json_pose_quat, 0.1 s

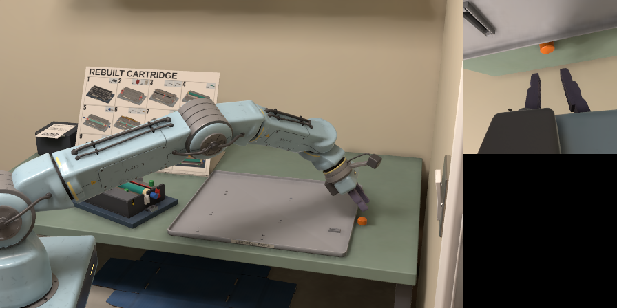R 797 288 840, 57 -18 -80, 30 95 0, 30. Base. Camera 447 -1078 1529, 3 93 -37, 100 -4 -2
{"arm": {"position": [0.797, 0.288, 0.840], "rotation": [0.312, 0.142, 0.938, -0.049], "gripper": 0.030}, "base": [0.000, 0.000, 0.000]}

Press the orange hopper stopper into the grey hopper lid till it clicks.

{"arm": {"position": [0.796, 0.288, 0.841]}}
